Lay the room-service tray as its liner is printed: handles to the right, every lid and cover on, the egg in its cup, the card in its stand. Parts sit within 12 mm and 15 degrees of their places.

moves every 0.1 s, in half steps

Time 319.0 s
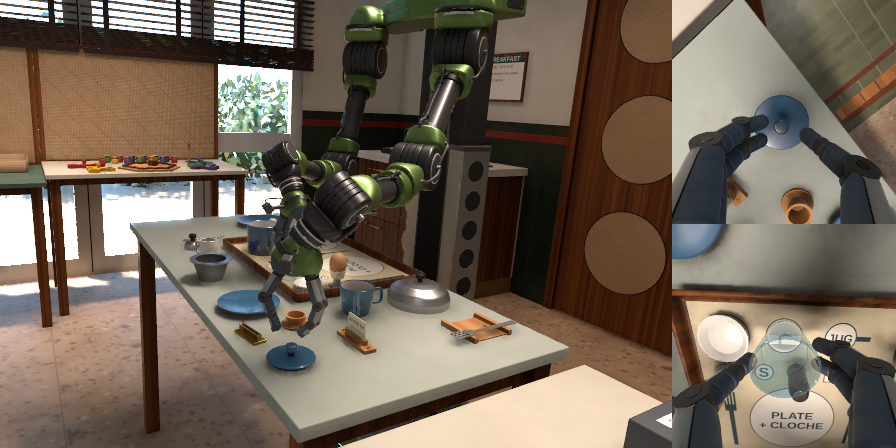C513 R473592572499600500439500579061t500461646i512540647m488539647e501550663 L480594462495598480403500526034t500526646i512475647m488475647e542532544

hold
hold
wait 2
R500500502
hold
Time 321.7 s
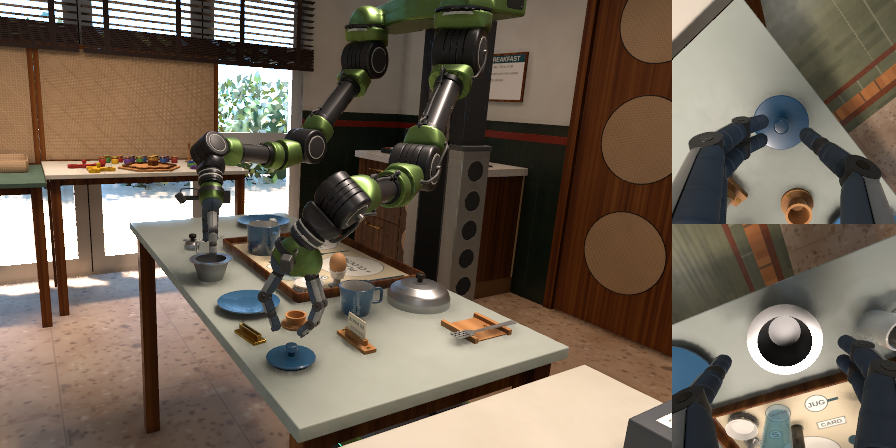C513 R422588566500600500473500596117t500432646i512566647m488566647e475531648 L480594462495598480403500526034t500526646i512475647m488475647e542532545

R498502502
R500500502
hold
hold
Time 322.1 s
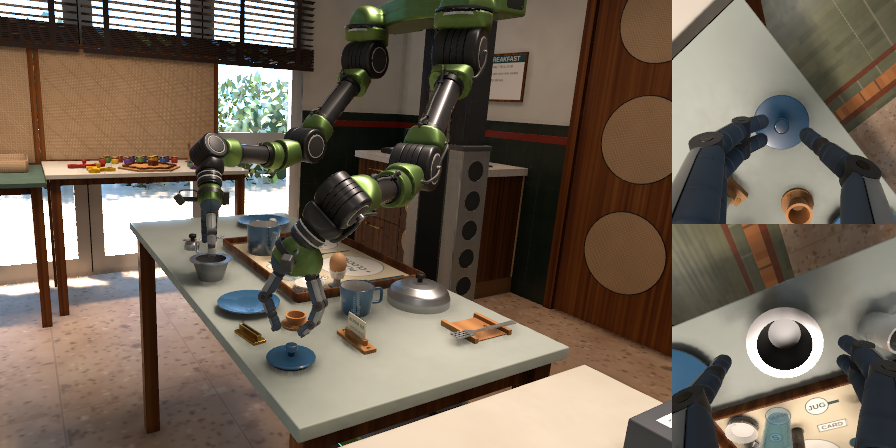C513 R422589566500600500473500596117t500432646i512566646m488566646e475531648 L480594462495598480403500526034t500526646i512475647m488475647e542532545

hold
R502504504
R502512504
R502526504
R502534504
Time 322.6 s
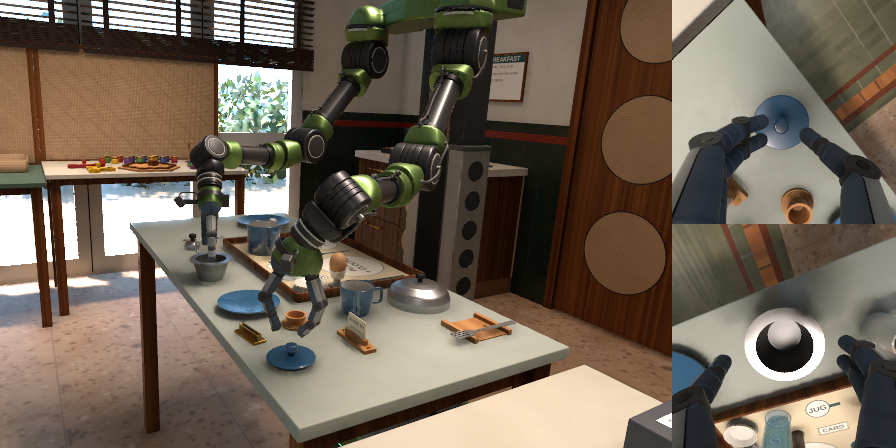C513 R422591566500600500473500596117t500432646i512566646m488566646e475531648 L480594462495598480403500526034t500526646i512475647m488475647e542532545

R502536504
R502532502
R502524502
R502516504
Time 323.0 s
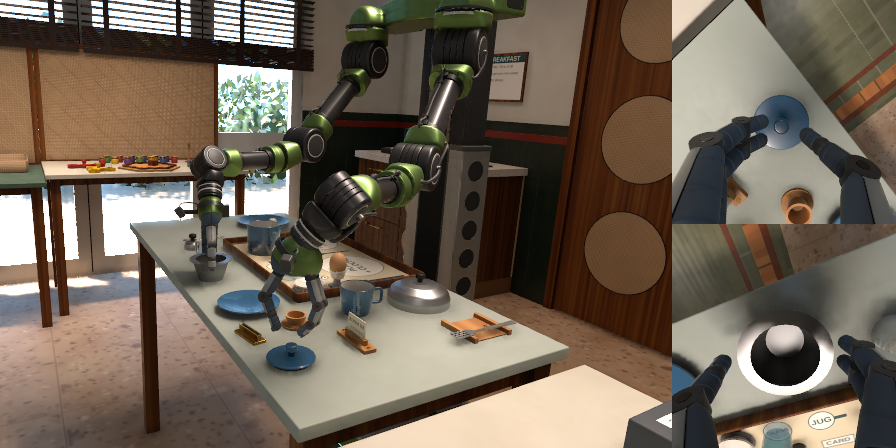C513 R422597566500600500473500596117t500432646i512566646m488566646e474530648 L480594462495598480403500526034t500526646i512475647m488475647e542532545

hold
hold
hold
Rt500505500i500495500m500494500
hold
